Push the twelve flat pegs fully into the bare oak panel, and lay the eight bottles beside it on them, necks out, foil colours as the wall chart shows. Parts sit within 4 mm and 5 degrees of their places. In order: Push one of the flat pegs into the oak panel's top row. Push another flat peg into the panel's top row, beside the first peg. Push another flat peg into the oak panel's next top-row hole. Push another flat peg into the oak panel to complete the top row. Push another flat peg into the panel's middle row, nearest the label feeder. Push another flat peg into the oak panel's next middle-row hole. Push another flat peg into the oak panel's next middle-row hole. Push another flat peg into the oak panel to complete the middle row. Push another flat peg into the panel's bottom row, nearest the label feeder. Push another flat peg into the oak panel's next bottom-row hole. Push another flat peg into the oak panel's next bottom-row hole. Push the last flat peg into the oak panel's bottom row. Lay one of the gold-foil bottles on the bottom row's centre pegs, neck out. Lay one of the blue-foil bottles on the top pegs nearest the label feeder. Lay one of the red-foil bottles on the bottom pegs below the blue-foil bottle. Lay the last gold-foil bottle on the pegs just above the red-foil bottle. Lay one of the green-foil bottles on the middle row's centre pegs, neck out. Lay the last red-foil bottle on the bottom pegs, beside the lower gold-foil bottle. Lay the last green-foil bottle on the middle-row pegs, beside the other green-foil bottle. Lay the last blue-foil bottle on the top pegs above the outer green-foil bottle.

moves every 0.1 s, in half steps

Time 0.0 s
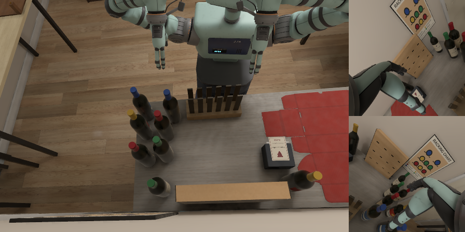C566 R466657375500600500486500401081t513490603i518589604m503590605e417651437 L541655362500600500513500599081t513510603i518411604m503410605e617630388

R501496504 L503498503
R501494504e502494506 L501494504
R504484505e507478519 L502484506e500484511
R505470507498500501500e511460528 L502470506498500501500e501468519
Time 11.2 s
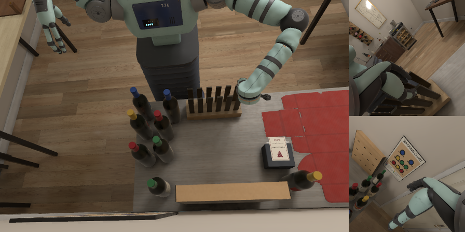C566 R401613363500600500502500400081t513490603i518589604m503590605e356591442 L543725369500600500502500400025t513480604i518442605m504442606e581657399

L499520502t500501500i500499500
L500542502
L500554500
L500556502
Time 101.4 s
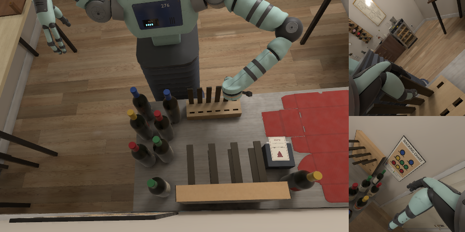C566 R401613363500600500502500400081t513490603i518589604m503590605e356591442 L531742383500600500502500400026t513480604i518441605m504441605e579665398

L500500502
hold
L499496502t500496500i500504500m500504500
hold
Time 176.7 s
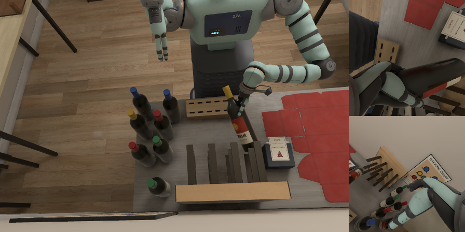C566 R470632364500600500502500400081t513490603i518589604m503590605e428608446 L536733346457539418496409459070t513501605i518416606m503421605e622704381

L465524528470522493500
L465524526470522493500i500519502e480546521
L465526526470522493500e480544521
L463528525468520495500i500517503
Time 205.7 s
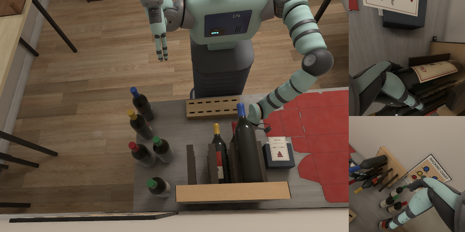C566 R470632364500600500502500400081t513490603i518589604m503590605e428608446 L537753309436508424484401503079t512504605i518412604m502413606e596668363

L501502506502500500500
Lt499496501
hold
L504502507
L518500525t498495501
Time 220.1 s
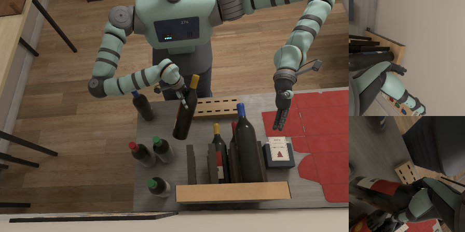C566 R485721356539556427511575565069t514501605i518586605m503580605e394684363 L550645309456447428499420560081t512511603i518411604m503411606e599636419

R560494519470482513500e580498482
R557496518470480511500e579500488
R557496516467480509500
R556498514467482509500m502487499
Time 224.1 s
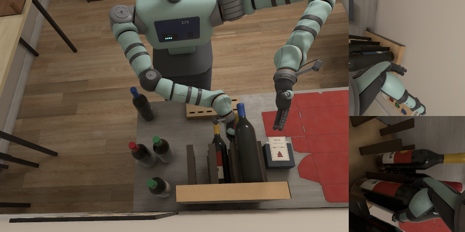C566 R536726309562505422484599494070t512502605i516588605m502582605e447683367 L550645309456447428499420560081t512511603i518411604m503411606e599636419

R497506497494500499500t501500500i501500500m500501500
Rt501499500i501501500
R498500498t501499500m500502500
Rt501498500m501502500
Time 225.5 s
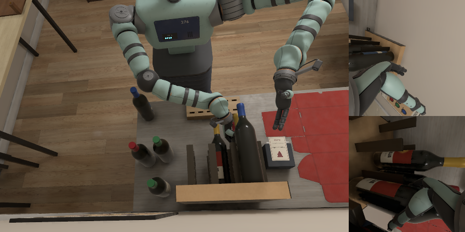C566 R536728310568508427484599497081t513489603i518589604m503589605e445683366 L550645309456447428499420560081t512511603i518411604m503411606e599636419

hold
hold
R495496503
hold
hold
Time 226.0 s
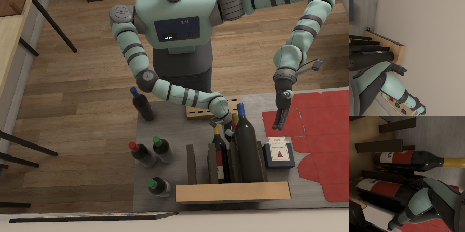C566 R535728310568509427484599497081t513489603i518589604m503589605e445683366 L550645309456447428499420560081t512511603i518411604m503411606e599636419

hold
R476494528
R451490554
R432488563503504497500
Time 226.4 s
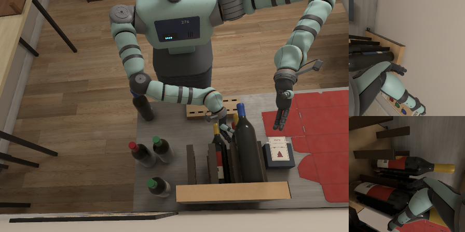C566 R529727317568509427484599497081t513489603i518589604m503589605e437682363 L550645309456447428499420560081t512511603i518411604m503411606e599636419

R426486562508510492500
R434486546513516487500
R448488526519522483500
R458490516520524481500
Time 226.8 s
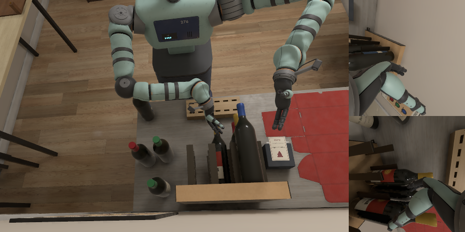C566 R515725325558511419495599510081t513489603i518589604m503589605e423683360 L550645309455447428499420560081t512511603i518411604m503411606e599636419

R463490510520524481500
R463488508520524481500
R461488509520524481500
R461488507520522479500
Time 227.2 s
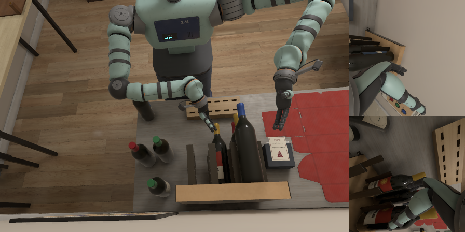C566 R507723327545516412513596525081t513489603i518589604m503589605e416685360 L550645309456447428499420560081t512511603i518411604m503411606e599636419

R462488505520522479500
R464488504520522479500
R464488504520522479500
R464488504520522479500
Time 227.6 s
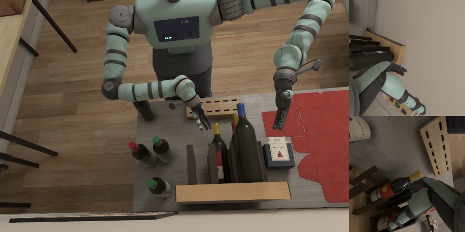C566 R498722327533524409533587535081t513489603i518589604m503589605e408686361 L550645309456447428499420560081t512511603i518411604m503411606e599636419

R464488502520522479500
R464490502520522479500
R464490502519522477500
R463490500517522478500
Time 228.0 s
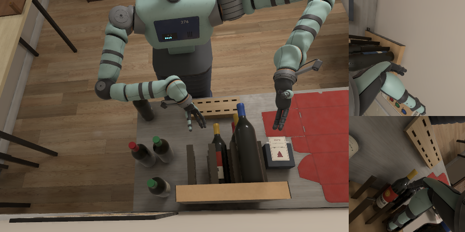C566 R490720327522534409554574540081t513489603i518589604m503589605e399688363 L550645309455447428499420560081t512511603i518411604m503411606e599636419

R463490500517522478500
R463494500517522478500
R463496500518522480500
R463496500517522478500
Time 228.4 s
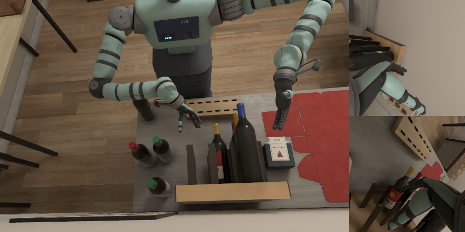C566 R482720327513544411572558539081t513489603i518589604m503589605e391691366 L550645309455447428499420560081t512511603i518411604m503411606e599636419

R461496499517524478500e466522522
R461498499517524478500
R461498501516522478500
R461500499516524478500
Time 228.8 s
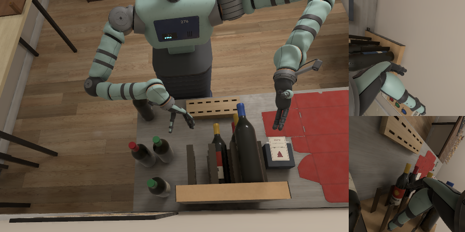C566 R474720327506554416587539531081t513489603i518589604m503589605e383695371 L550645309455447428499420560081t512511603i518411604m503411606e599636419

R461500499516524478500
R461500499516524478500
R461502499516524478500
R463502498516524478500
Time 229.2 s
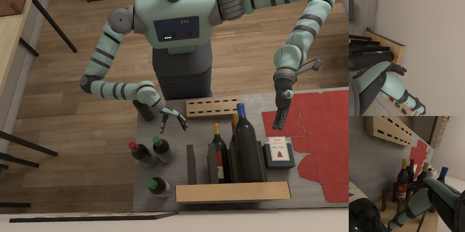C566 R465721326500564423597520517081t513489603i518589604m503589605e376698377 L550645309455447428499420560081t512511603i518411604m503411606e599636419

R461502499516524480500
R459502499516524480500
R454506498514524480500
R452510495511520485500
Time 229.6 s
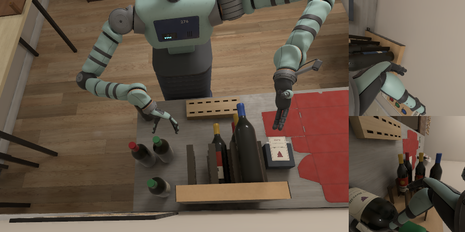C566 R455723325498572431600504500081t513489603i518589604m503589605e369700383 L550645309455447428499420560081t512511603i518411604m503411606e599636419

R453510492508514490500
R470506496503508493500
R490502500
R498498502500500500500
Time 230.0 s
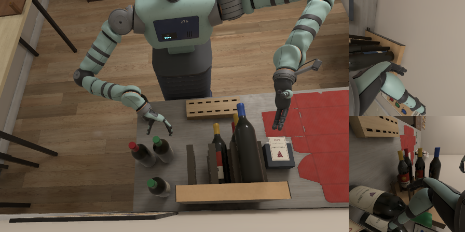C566 R450725324497574433600500495081t513489603i518589604m503589605e365701388 L550645309455447428499420560081t512511603i518411604m503411606e599636419

hold
hold
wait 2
R500498502
R502498502
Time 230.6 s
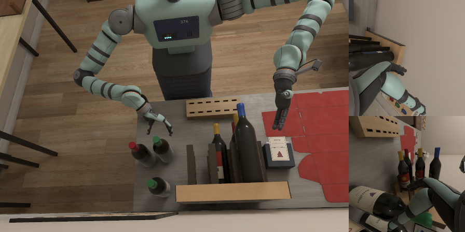C566 R450725324497574433600500496081t513489603i518589604m503589605e365700387 L550645309455447428499420560081t512511603i518411604m503411606e599636419

hold
hold
hold
R499516488500502500500
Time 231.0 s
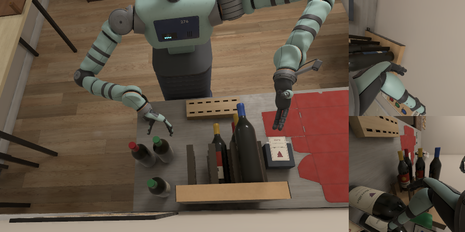C566 R451725324497574433600500495081t513489603i518589604m503589605e365701387 L550645309456447428499420560081t512511603i518411604m503411606e599636419

R498534474500504500500
R497540470
R497542470
R498540472
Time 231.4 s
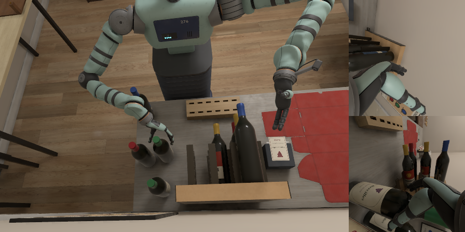C566 R450735317496575433600500494081t513489603i518589604m503589605e369705387 L550645309456447428499420560081t512511603i518411604m503411606e599636419

R499538476
R497532478
R496524484
R496512493
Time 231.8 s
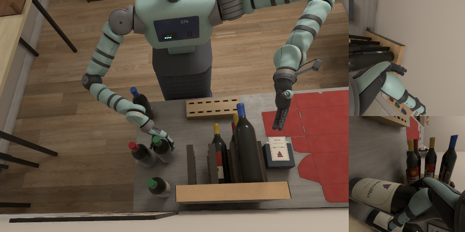C566 R450742312496574433600500494081t513489603i518589604m503589605e371707386 L550645309456447428499420560081t512511603i518411604m503411606e599636419

hold
hold
Rt500503501i500495501m500497500
Rt500505501i500493501m500495500
Ri500493501m500495500
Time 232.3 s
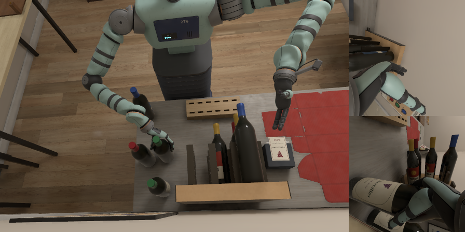C566 R450742312496574433600500494079t513493604i518583605m503586605e372708386 L550645309456447428499420560081t512511603i518411604m503411606e599636419

Rt499505501i500495500m500495500
Rt499506500i500501500m500495500
Rt500502500i500501500m500495500
Rt500499500m500495500
Rt500501500i500499500m500499500
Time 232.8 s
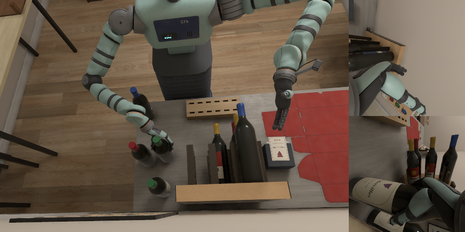C566 R450742312496574433600500494074t513495604i518583605m503580605e372708386 L550645309456447428499420560081t512511603i518411604m503411606e599636419

Rt500514501i499492501m500496500
Rt500526500i499484501m500492500
R501494504t501533498i499479501m500488499
R506476507500498502500t501531498
R511456514501492504500t501531497i500478500m500487499
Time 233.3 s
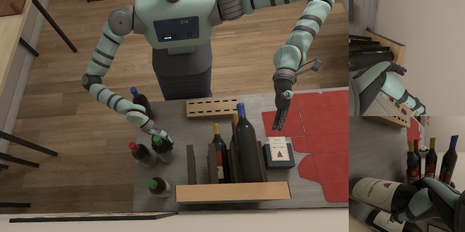C566 R451740312496575434600501495067t515500605i518581606m504579605e371707386 L550645308455447428499420560081t512511603i518411604m503411606e599636419

R519442522500484508500i499478500
R524438534501476514500t497531497e502460473
R526446535502472518500e508460472
R526460533501472520500e513458468
